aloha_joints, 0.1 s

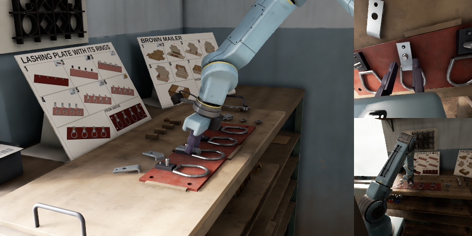R joints 28 43 30 107 -58 26 -148, 616 -57 861, 32 1 -95, -1 -100 -1, 33. Torso joints 492. Base. Camera 256 816 1187, 41 -87 -26, -91 -42 -2
[0.490, 0.758, 0.530, 1.869, -1.015, 0.452, -2.585, 0.46, 0.492, 0.000, 0.000, 0.000]

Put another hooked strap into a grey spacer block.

[0.496, 0.755, 0.535, 1.867, -1.011, 0.459, -2.591, 0.54, 0.492, 0.000, 0.000, 0.000]
